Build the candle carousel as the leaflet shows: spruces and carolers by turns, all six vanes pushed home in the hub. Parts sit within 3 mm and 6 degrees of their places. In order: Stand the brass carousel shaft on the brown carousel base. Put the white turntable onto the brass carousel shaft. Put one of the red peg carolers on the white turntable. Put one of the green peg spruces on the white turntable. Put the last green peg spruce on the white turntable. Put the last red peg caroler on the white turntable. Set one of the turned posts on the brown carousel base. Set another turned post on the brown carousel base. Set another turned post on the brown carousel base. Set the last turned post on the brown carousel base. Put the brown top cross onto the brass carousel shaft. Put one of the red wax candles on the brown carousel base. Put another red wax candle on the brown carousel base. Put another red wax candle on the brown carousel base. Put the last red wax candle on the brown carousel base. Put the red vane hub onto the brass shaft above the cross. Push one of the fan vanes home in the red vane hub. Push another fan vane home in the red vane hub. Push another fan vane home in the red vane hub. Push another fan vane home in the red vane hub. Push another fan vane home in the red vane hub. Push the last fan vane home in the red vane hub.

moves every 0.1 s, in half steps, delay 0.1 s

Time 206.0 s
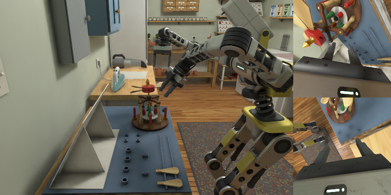C521 R522569567492594467403500525083e586549613 L519590485444583507541535416041e576519417

L498552397485514501500
L498552399487514501500e525550417
L498552399487516501500e529570411
L498554397487516501500e537576413
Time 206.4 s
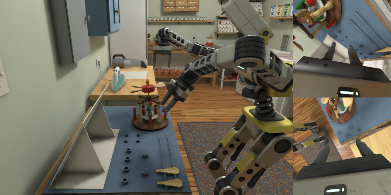C521 R522570567492594467403500525083e586549613 L519601464444583505531526409041e581529400

L498554399487514501500e544568423
L498552399487514501500e549566433
L498552399485516501500e555554440
L498552397484516503500e555550450
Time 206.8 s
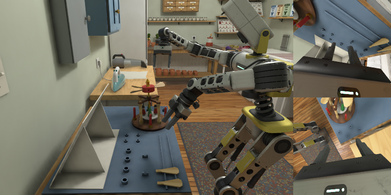C521 R522569567492594467403500525083e586549613 L519612442444583503520517403041e592543385

L498554399486516503500e557546455
L498552399487514501500e555544463
L499550401487514501500
L498546409487514501500
